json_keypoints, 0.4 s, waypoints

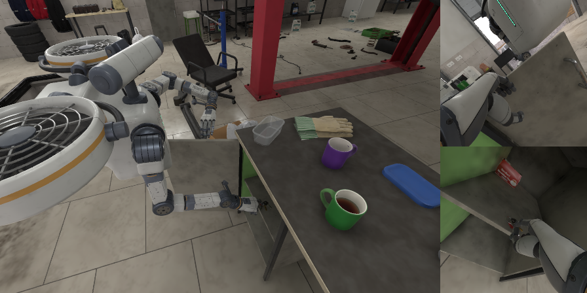R 422 -196 0, 18 -2 -98, 98 -9 18, 0, tips 32 78 95, 29 111 121, 5 40 64, -10 38 59, -22 38 55. L 286 152 269, -21 -45 -87, 37 79 -50, 50, tips 15 -14 124, 21 -79 125, 4 -79 125, -12 -80 122, -27 -82 109. Camera 165 -668 922, 17 72 -67, 96 -28 -5
{"right": {"points": [400.2, -193.1, 117.6, 412.4, -194.7, -2.2, 431.9, -196.4, 1.5], "thumb": [32.3, 78.4, 94.8], "index": [28.9, 111.0, 121.0], "middle": [5.3, 40.1, 63.9], "ring": [-10.1, 37.7, 59.0], "little": [-22.0, 37.7, 54.8]}, "left": {"points": [311.1, 206.3, 373.0, 299.0, 179.4, 251.5, 273.4, 124.5, 286.3], "thumb": [15.0, -14.2, 124.3], "index": [20.8, -78.8, 125.4], "middle": [4.0, -79.5, 125.3], "ring": [-12.4, -80.2, 121.7], "little": [-27.4, -81.9, 109.0]}}

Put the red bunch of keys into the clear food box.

{"right": {"points": [394.5, -193.4, 113.0, 403.9, -195.2, -7.0, 423.5, -196.9, -3.8], "thumb": [32.2, 78.4, 94.9], "index": [27.9, 100.9, 124.0], "middle": [5.3, 40.2, 63.8], "ring": [-10.4, 37.8, 59.3], "little": [-21.7, 37.4, 55.2]}, "left": {"points": [311.3, 206.2, 372.9, 299.2, 179.3, 251.5, 273.7, 124.5, 286.2], "thumb": [15.2, -14.6, 124.3], "index": [20.7, -79.0, 125.5], "middle": [4.2, -79.9, 125.0], "ring": [-12.4, -80.1, 121.7], "little": [-27.4, -82.6, 108.8]}}
